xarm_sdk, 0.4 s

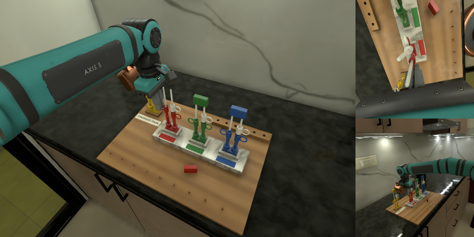R 742 -191 142, -3 -10 -99, -96 28 1, 3. Camera 286 -381 587, 66 19 -72, 22 -97 -6
arm.set_servo_cartesian([742.0, -191.3, 141.9, 179.7, -5.9, -106.4])
arm.set_gripper_position(23)

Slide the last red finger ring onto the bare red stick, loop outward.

arm.set_servo_cartesian([741.9, -191.7, 126.0, 179.8, -5.8, -106.4])
arm.set_gripper_position(0)
